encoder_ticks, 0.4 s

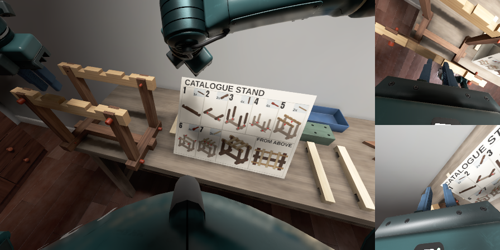R joints 119 15 -103 106 -116 81 146, 524 -5 1156, 77 -5 -63, -50 -65 -57, 27. L joints 101 72 -79 110 92 -97 38, 445 350 1127, 26 -1 -97, 0 -100 0, 26. Torso joints 424. Base. Head 0 48. Camera 108 0 1350, 67 0 -74, 0 -100 0
3400,2213,871,3252,729,2972,3709,27,3203,2865,1149,3296,3091,941,2478,26,424,0,0,2048,2047,2593

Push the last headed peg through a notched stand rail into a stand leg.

3385,2390,875,3246,800,2924,3655,27,3202,2865,1149,3297,3091,941,2479,27,424,0,0,2048,2046,2592
